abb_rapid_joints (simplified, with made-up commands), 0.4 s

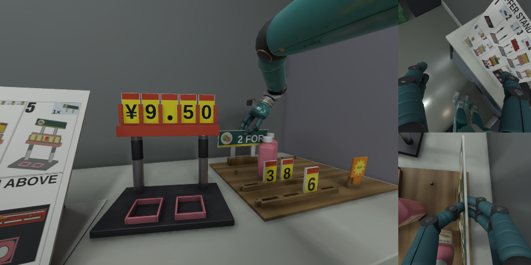R joints 111 59 129 55 84 93 122, 444 -647 160, 42 33 -84, 84 -49 23, 0, tips 0 -8 145, 12 9 147, -12 7 146. L joints 108 102 -51 122 -75 95 -19, 390 323 375, 50 1 -86, 30 -94 17, 126, tips 0 75 145, 12 -74 147, -12 -74 147. Torso joints 471. Base. Head -46 6. Camera 172 -66 225, 69 -71 -11, -72 -70 0
T_ROB_R: MoveAbsJ [110.9,59.3,129.5,54.8,83.8,93.1,122.4], v10, fine, tool0;
T_ROB_R: g_MoveTo 0.0;
T_ROB_R: Set_thumb [0.0,-8.4,145.2];
T_ROB_R: Set_index [11.5,9.0,146.7];
T_ROB_R: Set_middle [-11.5,6.9,146.2];
T_ROB_L: MoveAbsJ [107.8,102.3,-51.4,122.4,-74.6,95.2,-19.4], v10, fine, tool0;
T_ROB_L: g_MoveTo 126.1;
T_ROB_L: Set_thumb [0.0,75.1,145.4];
T_ROB_L: Set_index [11.5,-74.0,146.6];
T_ROB_L: Set_middle [-11.5,-74.0,146.6];
Set_torso [471.2];
Set_base [0.0,0.0,0.0];
Set_head [-45.7,6.1];

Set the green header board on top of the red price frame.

T_ROB_R: MoveAbsJ [111.4,59.3,129.0,54.7,83.6,93.4,122.7], v10, fine, tool0;
T_ROB_R: Set_thumb [0.0,12.7,133.6];
T_ROB_R: Set_index [11.5,-9.0,138.7];
T_ROB_R: Set_middle [-11.5,-7.0,138.7];
Set_base [-0.1,-0.2,0.0];
Set_head [-45.6,6.1];
